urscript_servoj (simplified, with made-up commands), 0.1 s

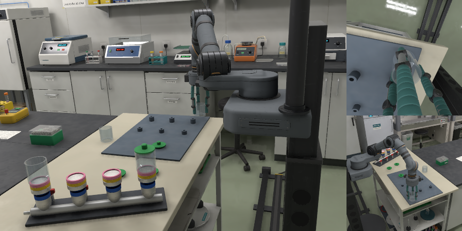R joints -6 74 52 85 -13 49 -46, 378 -388 54, 0 -1 -100, -58 -82 1, 55. Torso joints 771. Base. Camera -38 1190 564, 32 -90 -31, -95 -32 -6
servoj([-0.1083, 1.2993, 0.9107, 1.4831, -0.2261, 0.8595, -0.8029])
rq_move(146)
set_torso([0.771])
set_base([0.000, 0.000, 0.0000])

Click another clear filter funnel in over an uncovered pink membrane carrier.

servoj([-0.1342, 1.3131, 0.8417, 1.5266, -0.2372, 0.8929, -0.8003])
rq_move(161)
set_base([0.000, 0.000, 0.0001])
